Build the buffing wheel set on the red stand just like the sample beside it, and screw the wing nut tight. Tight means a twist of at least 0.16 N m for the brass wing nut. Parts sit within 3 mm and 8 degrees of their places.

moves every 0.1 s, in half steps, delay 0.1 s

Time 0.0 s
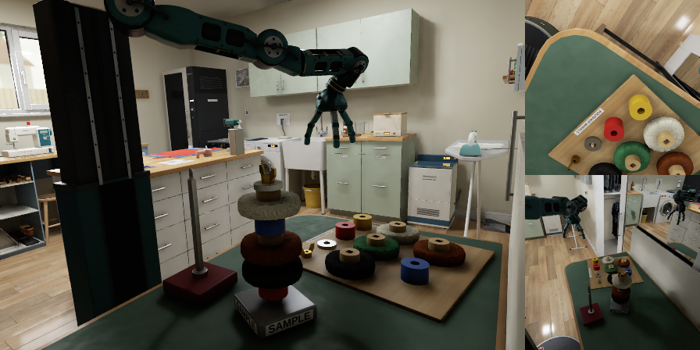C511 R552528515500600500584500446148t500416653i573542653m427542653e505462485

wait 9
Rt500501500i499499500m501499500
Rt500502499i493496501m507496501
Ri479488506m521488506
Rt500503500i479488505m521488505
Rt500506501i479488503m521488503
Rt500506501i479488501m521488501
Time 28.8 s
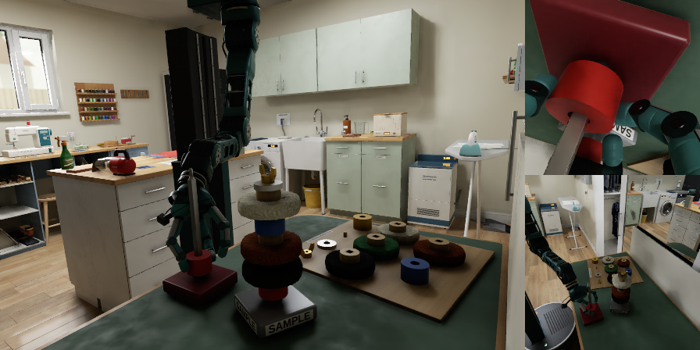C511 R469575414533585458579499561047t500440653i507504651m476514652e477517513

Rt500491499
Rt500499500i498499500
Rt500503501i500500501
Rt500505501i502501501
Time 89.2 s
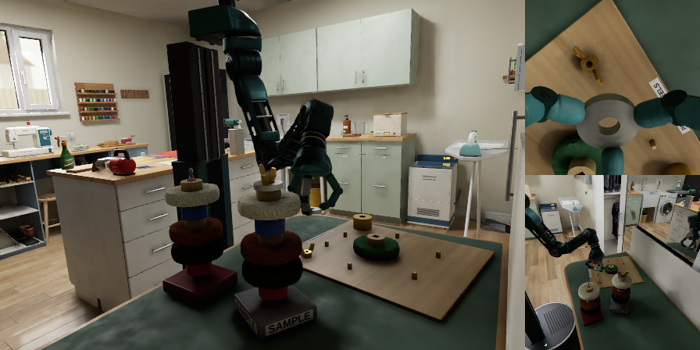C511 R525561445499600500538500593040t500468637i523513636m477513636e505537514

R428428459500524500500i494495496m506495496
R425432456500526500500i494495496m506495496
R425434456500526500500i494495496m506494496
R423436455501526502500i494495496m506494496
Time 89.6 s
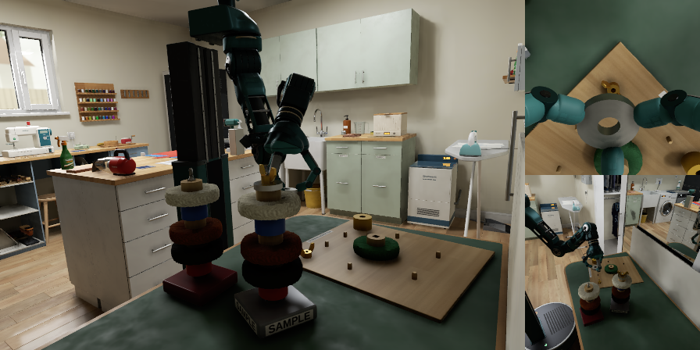C511 R508545436499600501556500583040t500468637i523513636m477513636e502529499

R423438455500524500500i494495496m506494496
R420442454500526500500i494495496m506494496
R418442454500526500500i494494496m506494496
R418446454500528500500i495494496m506494496
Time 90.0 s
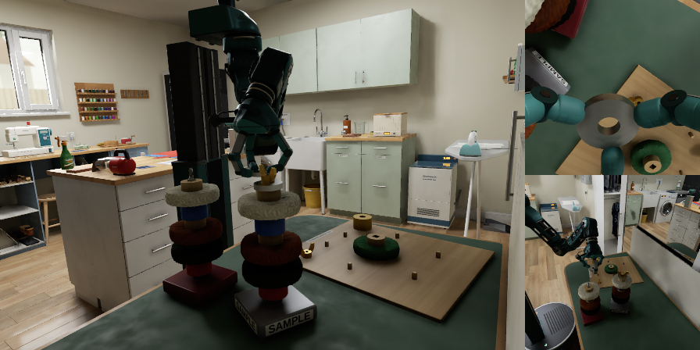C511 R493535428499600501568500573040t500468637i523513636m477513636e497522490

R417448453499528498500i495494496m506494496
R414452450497528499500i495494496m506494496
R415460451498528501500i495494496m506494496
R421480457500526500500i495494496m506494496
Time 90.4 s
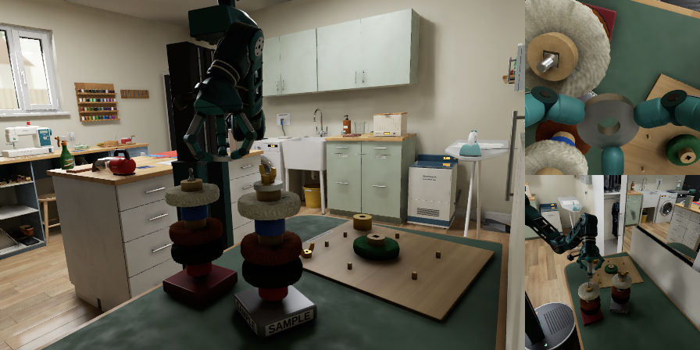C511 R476524418501600501581499558040t500468637i523513636m477513636e489510479

R435498465500522500500i495494496m506494496
R459510477500514500500i495494496m506494496
R483512489498508501500i495494496m506494496
R497508497i495494496m506494496
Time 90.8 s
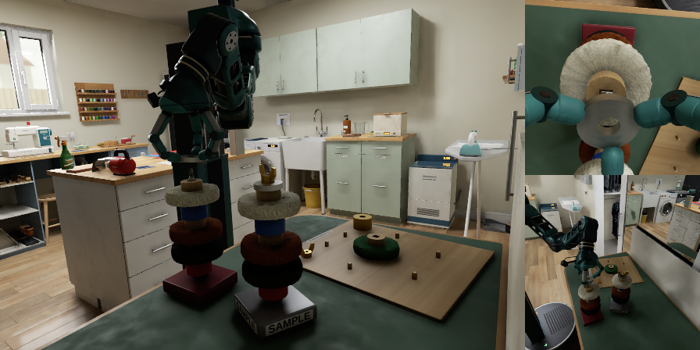C511 R464524411501600502588498547040t500468637i523513636m477513636e482502474

Ri495494496m506494496
Ri495494496m506494496
Ri495494496m506494496
Rt500506498i495494496m505494496
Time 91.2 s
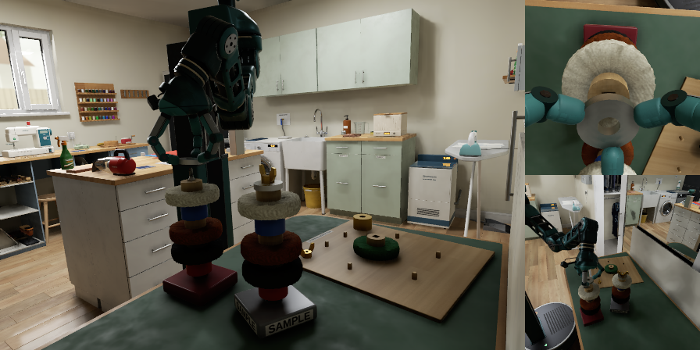C511 R464525411501600501589499546040t500468637i523513636m477513636e482502475

Ri495494496m505494496
R501500502i495494496m505494496
Ri495494496m505494496
Ri495494496m505494496
R501498502i495494497m505494496
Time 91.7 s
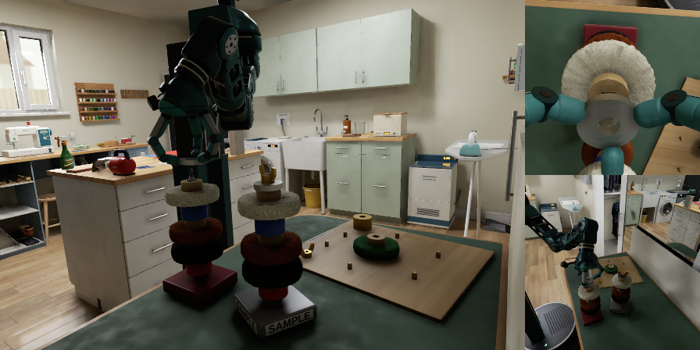C511 R464525411501600501589499546040t500469637i523513636m477513636e482502475

Ri495494497m505493496
Ri495494496m505493496
R500500500501500497500i495494496m505493496
R500502500502500495500i495494496m505493496
R498506501505500492500i495494496m505493496
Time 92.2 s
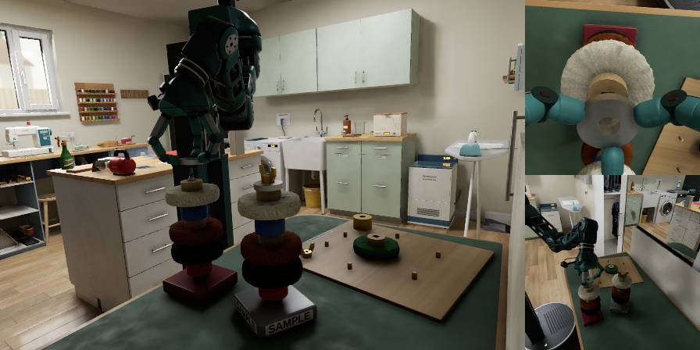C511 R464525411501600501589498546040t500469637i523513636m477513636e482502475

R498514501506500489500i495494496m505493496
R498520501505502490500i495494496m505493496
R500526500i495494496m505493496
R501528502i495494496m505493496
